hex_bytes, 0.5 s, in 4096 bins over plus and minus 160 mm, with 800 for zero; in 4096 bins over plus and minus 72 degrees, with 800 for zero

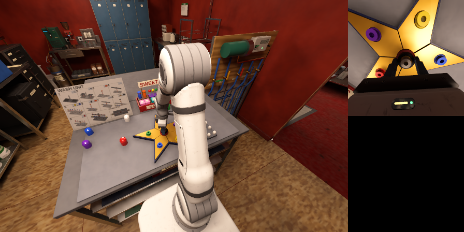R -66 588 504, 0 100 0, -6 0 -100, 46. Base. Camera 1529, 0 68 74, 100 0 0

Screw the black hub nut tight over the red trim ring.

7F48028037FC7FFCCEAC9800800800
